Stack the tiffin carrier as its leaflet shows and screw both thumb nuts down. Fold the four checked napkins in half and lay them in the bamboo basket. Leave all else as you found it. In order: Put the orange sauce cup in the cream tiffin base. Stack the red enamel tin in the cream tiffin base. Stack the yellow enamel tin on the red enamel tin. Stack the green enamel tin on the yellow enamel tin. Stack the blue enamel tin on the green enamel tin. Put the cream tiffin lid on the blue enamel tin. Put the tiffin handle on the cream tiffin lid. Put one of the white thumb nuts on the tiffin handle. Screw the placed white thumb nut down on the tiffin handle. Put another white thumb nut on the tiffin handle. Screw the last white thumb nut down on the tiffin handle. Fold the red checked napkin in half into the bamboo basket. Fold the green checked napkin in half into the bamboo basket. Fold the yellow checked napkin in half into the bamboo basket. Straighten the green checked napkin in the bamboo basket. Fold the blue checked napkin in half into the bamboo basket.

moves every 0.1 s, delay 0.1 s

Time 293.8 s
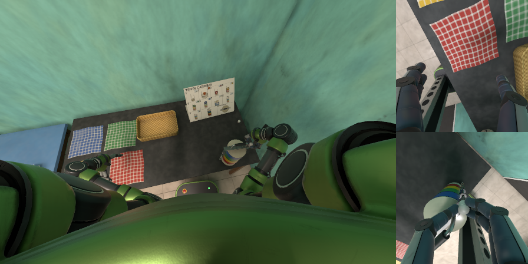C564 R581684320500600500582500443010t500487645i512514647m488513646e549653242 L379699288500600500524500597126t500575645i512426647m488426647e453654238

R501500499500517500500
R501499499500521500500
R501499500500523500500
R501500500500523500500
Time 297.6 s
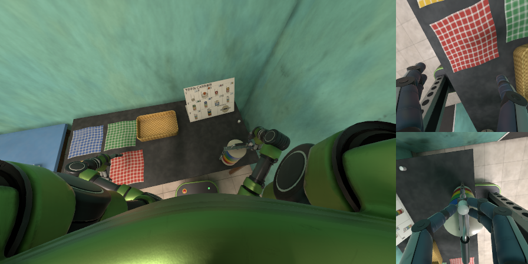C564 R581684320500600500525500403019t500482646i512517646m488518647e544651232 L379699288500600500524500597126t500575645i512426647m488426647e453654239

R500499499500477500500
R500499499500476501500
R500500499500476501500
R500500499500477501500
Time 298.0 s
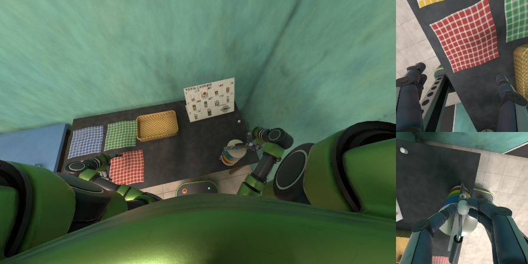C564 R581684320500600500550500413019t500482646i512517646m488518647e545652236 L379699288500600500524500597126t500575645i512426647m488426647e453654238

R500499499500477500500
R499500499500477500500
R500499499500477500500
R500499499500477500500
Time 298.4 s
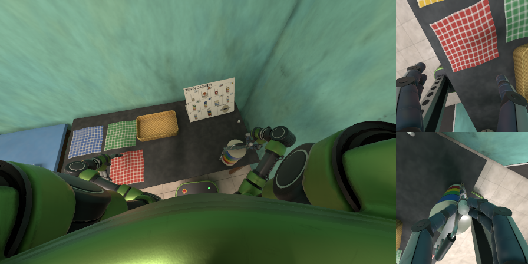C564 R581684320500600500571500429019t500482646i512517646m488518647e547653239 L379699288500600500524500597126t500575645i512426647m488426647e453654238

R500499499500480501500
R500500499500487501500
hold
hold
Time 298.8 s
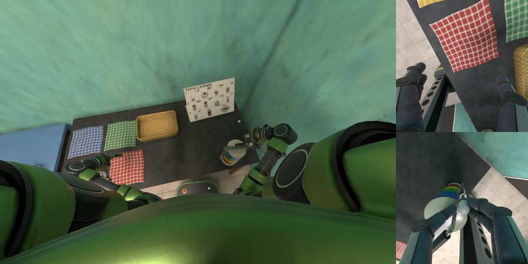C564 R581684320500600500582500443019t500482646i512517646m488518647e549654242 L379699288500600500524500597126t500575645i512426647m488426647e453654238

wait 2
Rt500506500i500496500m500494500
hold
R501500499t500506500i500496500m500494500
Rt500502499i500499500m500498499
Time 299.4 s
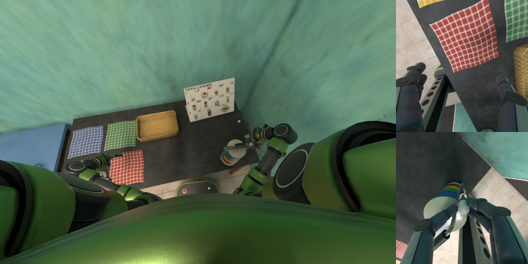C564 R581684320500600500582500443012t500486646i512515647m488514647e549654242 L379699288500600500524500597126t500575645i512426647m488426647e453654238

Rt500507497i500495498m500495498
Rt500511495i500492497m500491496
Rt500513494i500490496m500490496
Rt500513494m500490496
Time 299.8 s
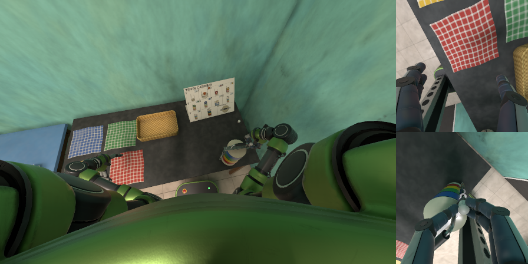C564 R581684320500600500582500443010t500487645i512514646m488513647e549654242 L379699288500600500524500597126t500575645i512426647m488426647e453654238

hold
hold
R501499499500503500500
R501499499500510500500
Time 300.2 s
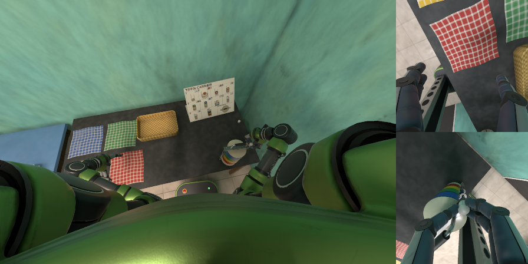C564 R581684320500600500582500442009t500487645i512514646m488513646e549653242 L379699288500600500524500597126t500575645i512426647m488426647e453654238

R501499499500520500500
R501499499500531500500
R501499499500540500500
R502499499501544499500
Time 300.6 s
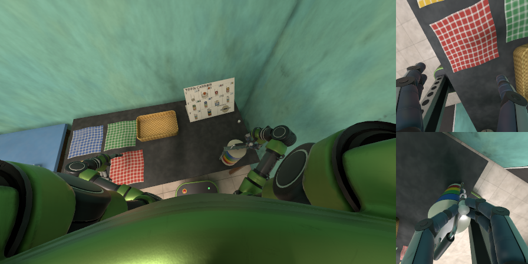C564 R581684320500600499561500421009t500487645i512514646m488513646e546653238 L379699288500600500524500597126t500575645i512426647m488426647e453654238

R502499499501546499500
R502499499501547499500
R502499500501544500500
R501499500501536500500
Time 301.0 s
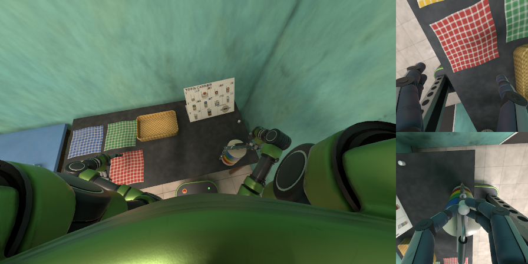C564 R582684320500600499514499401009t500488645i512514646m488513646e544651231 L379699288500600500524500597126t500575645i512426647m488426647e454654238

R501499500501526500500
R501498499501515499500
hold
hold
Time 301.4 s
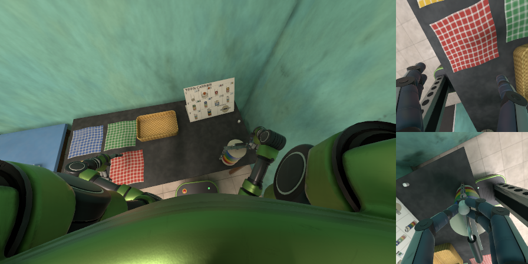C564 R582684320500600500491500400009t500488645i512514646m488513646e544650228 L379699288500600500524500597126t500575645i512426647m488426647e453654238

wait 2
Rt500509496i500492497m500492497
Rt500504499i500497499m500497499
Rt500499500i500501500m500501500
Rt500498500i500502500m500502500
Rt500497500i500503500m500503500
hold
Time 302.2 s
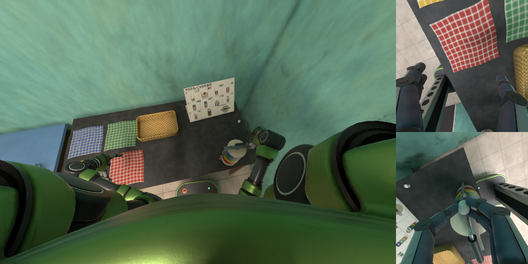C564 R582684320501600500490500400015t500484645i512517646m488516647e544650227 L379699288500600500524500597126t500575645i512426647m488426647e453654238

R500500499
Ri500499500
hold
Rt500499500
R500500499500498501500
R500500499500484501500
R500500499500467500500
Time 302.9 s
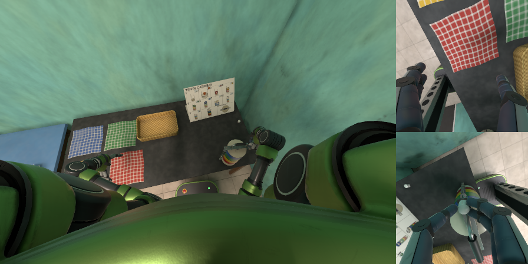C564 R582684320500600500492500400017t500483645i512516646m488516647e544650228 L379699288500600500524500597126t500575645i512426647m488426647e453654239

R499500499500449500500
R499500500500438500500t500499500i500501500m500501500
R499499500501435501500
R500499500501438501500
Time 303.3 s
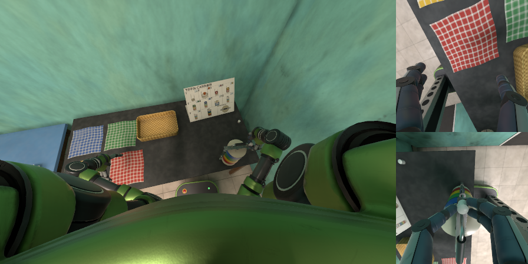C564 R581684320501600499546499411018t500482645i512517646m488517647e546652236 L379699288500600500524500597126t500575645i512426647m488426647e454654239

R500498500501455501500
R500499500500474501500
R500499499
hold
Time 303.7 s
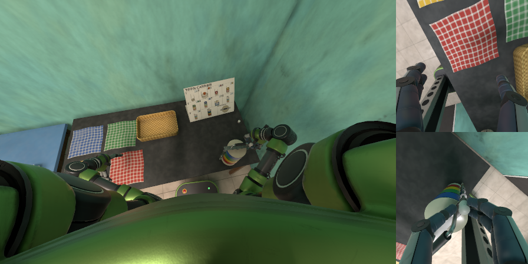C564 R581684320500600500582500442019t500482645i512518646m488518647e549653242 L379699288500600500524500597126t500575645i512426647m488426647e453654238

hold
hold
Rt500505500i500495500m500495500
R501500499
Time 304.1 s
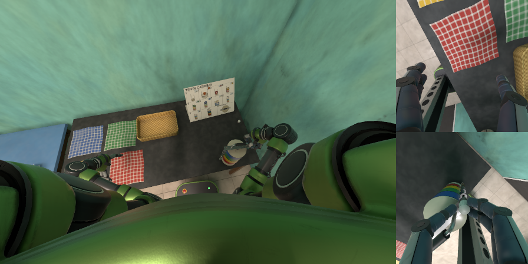C564 R581684320500600500582500443018t500483645i512517647m488517647e549654242 L379699288500600500524500597126t500575645i512426647m488426647e453654238

Rt500505500i500501500m500498500
Ri500502500m500500499
Rt500504498i500495498m500495498
Rt500508496i500491497m500491497
Rt500506497i500492498m500492498
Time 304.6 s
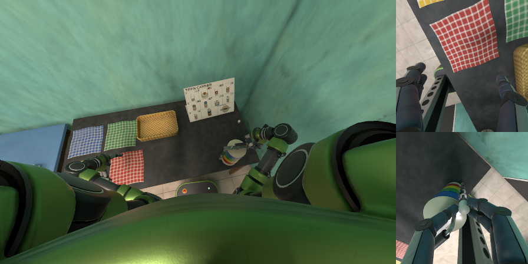C564 R581684320500600500582500443012t500487645i512516646m488515647e549654242 L379699288500600500524500597126t500575645i512426647m488426647e453654238

Rt500507497m500492497
Rt500508497i500493498
hold
hold
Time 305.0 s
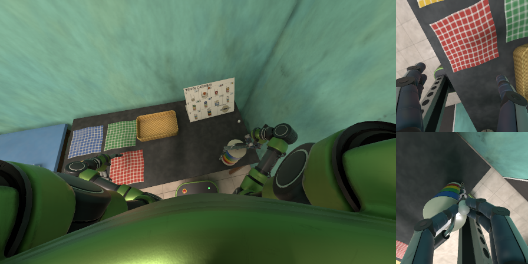C564 R581684320500600500582500443011t500487645i512515646m488514646e549654242 L379699288500600500524500597126t500575645i512426647m488426647e453654238

Rm500493498
R500499499500503500500
R500499500500510500500
R500500500500520500500
R501500500500532500500
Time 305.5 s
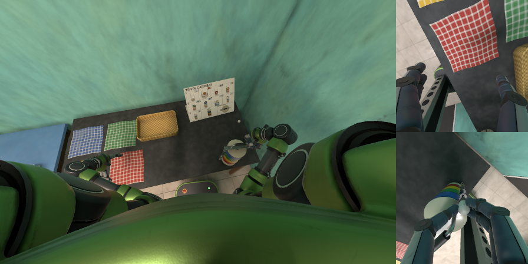C564 R581684320500600499577500436011t500487645i512515646m488514647e548653241 L379699288500600500524500597126t500575645i512426647m488426647e453654238

R501499500501540500500
R501499500501545500500t500509496i500492497m500491497
R501499500501546499500
R501500499501546499500t500510496
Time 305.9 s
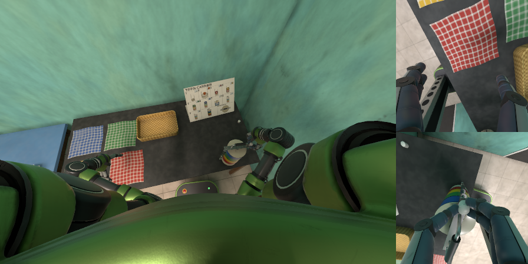C564 R581684320500600499539499408010t500487645i512515646m488514647e545652234 L379699288500600500524500597126t500575645i512426647m488426647e453654238

R501499499501543500500t500511496i500491497m500490497
R501499499501536500500t500511495m500490496
R501499499501527500500
hold
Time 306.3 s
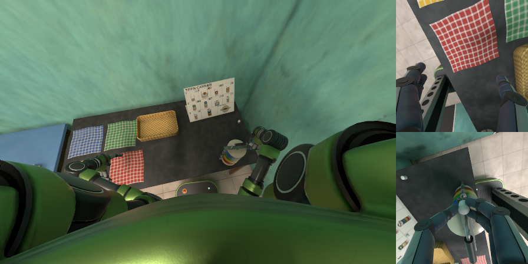C564 R582684320499600500497500400009t500487644i512514646m488513646e544650228 L379699288500600500524500597126t500575645i512426647m488426647e453654238

hold
hold
hold
hold
Rt500506497i500495498m500495498
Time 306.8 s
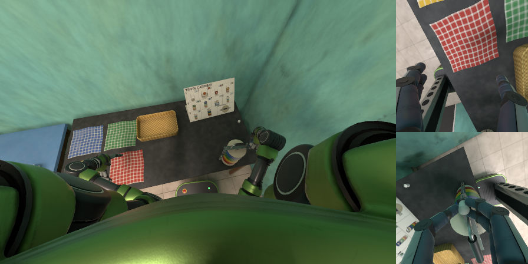C564 R582684320500600500491500400011t500486645i512514646m488514647e544650228 L379699288500600500524500597126t500575645i512426647m488426647e453654238

Rt500501500i500499500m500499500
Rt500499500i500501500m500501500
Rt500498500i500503500m500502500
hold
Rm500501500
Rm500501500
hold
R500500499500492500500
R500500499500476500500
